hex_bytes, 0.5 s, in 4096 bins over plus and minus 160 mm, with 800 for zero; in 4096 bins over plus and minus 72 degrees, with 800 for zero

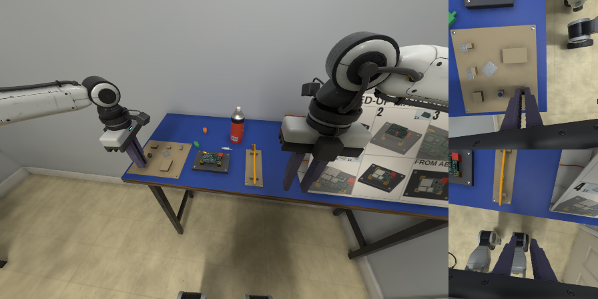R 168 322 203, -1 100 -8, 99 0 -13, 30. L -292 426 360, 0 100 0, -4 0 -100, 8. Base. Head 2 45. Camera 1253, 0 71 71, 100 0 0

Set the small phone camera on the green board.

800800800800800800C47C21795627804803833F4B800800800800800
